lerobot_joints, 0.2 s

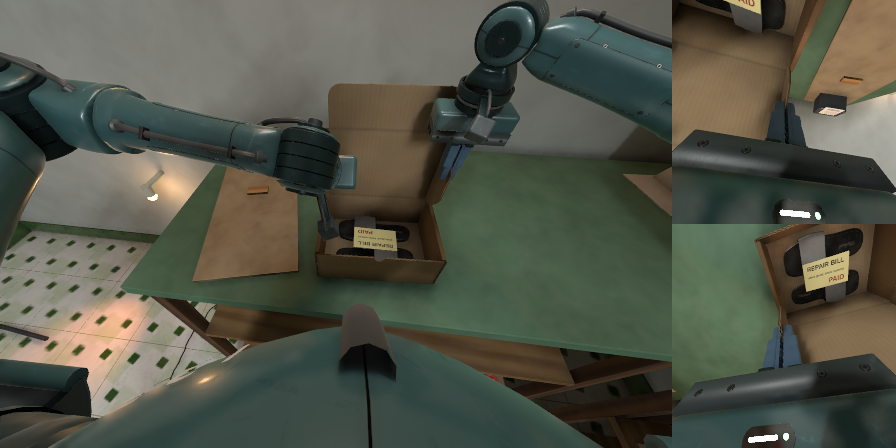R joints 95 37 -82 94 91 -99 59, 497 -164 216, 8 0 -100, 4 100 0, 2. L joints 99 28 -99 123 47 -89 100, 484 61 196, 74 2 -67, -3 100 0, 2. Torso joints 411. Base. Head 5 48. Camera 108 7 487, 67 6 -74, 9 -100 0
{"right_j1.pos": 95.3, "right_j2.pos": 37.4, "right_j3.pos": -81.5, "right_j4.pos": 94.5, "right_j5.pos": 91.2, "right_j6.pos": -99.0, "right_j7.pos": 59.5, "right_grip.pos": 2, "left_j1.pos": 99.0, "left_j2.pos": 27.5, "left_j3.pos": -98.9, "left_j4.pos": 122.6, "left_j5.pos": 46.7, "left_j6.pos": -88.7, "left_j7.pos": 100.1, "left_grip.pos": 2, "t1.pos": 410.9, "forward.pos": 0.0, "left.pos": 0.0, "turn_left.pos": 0.0, "pan.pos": 5.1, "tilt.pos": 48.1}

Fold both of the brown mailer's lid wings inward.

{"right_j1.pos": 94.0, "right_j2.pos": 42.3, "right_j3.pos": -82.3, "right_j4.pos": 108.4, "right_j5.pos": 83.1, "right_j6.pos": -93.4, "right_j7.pos": 70.1, "right_grip.pos": 0, "left_j1.pos": 96.2, "left_j2.pos": 23.6, "left_j3.pos": -104.7, "left_j4.pos": 127.3, "left_j5.pos": 32.9, "left_j6.pos": -96.6, "left_j7.pos": 111.2, "left_grip.pos": 0, "t1.pos": 411.5, "forward.pos": 0.0, "left.pos": -0.2, "turn_left.pos": 0.0, "pan.pos": 5.0, "tilt.pos": 48.1}
